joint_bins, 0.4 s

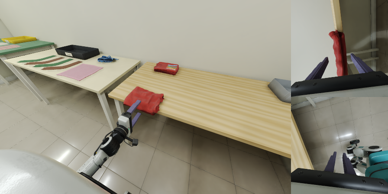R joints 127 82 -93 134 -61 110 -10, 266 -323 191, 0 0 -100, -92 39 0, 26. L joints -20 15 -9 119 -42 -18 143, 514 245 7, 100 0 -8, -8 0 -100, 94. Torso joints 275. Base. Head 24 40. Camera 148 35 454, 70 31 -64, 41 -91 0

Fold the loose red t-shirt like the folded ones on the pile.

128 128 128 128 128 128 128 52 132 129 127 125 130 127 127 171 128 128 128 128 128 128
